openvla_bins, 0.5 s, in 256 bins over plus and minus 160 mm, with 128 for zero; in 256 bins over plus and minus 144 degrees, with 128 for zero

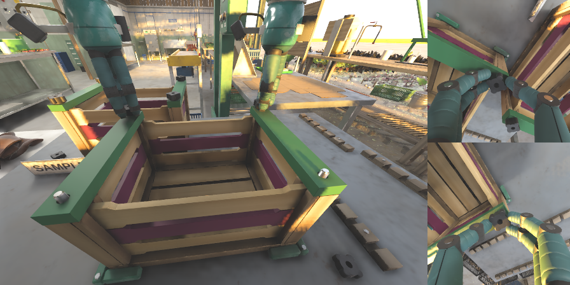R 107 -88 299, -1 81 59, 38 -55 75, 22, tips 0 -19 145, 12 21 146, -12 19 146. L -172 -73 279, 0 80 60, -54 -50 68, 23, tips 0 19 145, 12 -20 146, -12 -23 147. Base. Head 10 36. Camera 297, 0 -81 -59

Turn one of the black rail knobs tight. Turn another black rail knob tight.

125 129 127 128 153 147 0 128 138 125 128 120 126 128 122 126 128 126 131 128 153 147 25 128 128 128 128 129 128 128 126 128 128 128 128 128 128
